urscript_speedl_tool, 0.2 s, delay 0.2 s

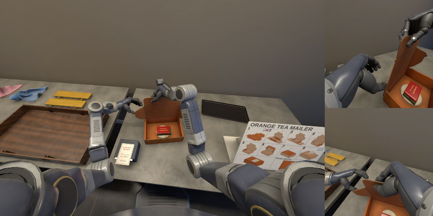R -56 451 421, -65 76 -3, -4 1 100, 0, tips 14 34 124, 21 45 124, 5 47 121, -12 48 122, -26 49 109. L -151 549 428, 73 69 -6, -33 27 -91, 45, tips 14 -18 124, 21 -78 125, 4 -78 125, -13 -78 122, -27 -80 109. Base. Head 0 52. Camera 1525, 0 78 62, 100 0 0

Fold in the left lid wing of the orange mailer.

speedl(in_tool([0.000, 0.000, 0.000, 0.00, 0.00, 0.00]), a=5) # right
rq_move(255) # right
set_thumb([0.000, 0.000, 0.000]) # right
set_index([0.000, 0.000, 0.000]) # right
set_middle([0.000, 0.000, 0.000]) # right
set_ring([0.000, 0.000, 0.000]) # right
set_little([0.000, 0.000, 0.000]) # right
speedl(in_tool([0.068, 0.017, 0.064, 0.00, 0.00, 0.00]), a=5) # left
rq_move(126) # left
set_thumb([-0.001, 0.005, 0.002]) # left
set_index([0.000, 0.000, 0.000]) # left
set_middle([0.000, 0.000, 0.000]) # left
set_ring([0.000, 0.000, 0.000]) # left
set_little([0.000, 0.000, 0.000]) # left
set_base([0.000, 0.000, 0.00])
set_head([0.00, 0.00])
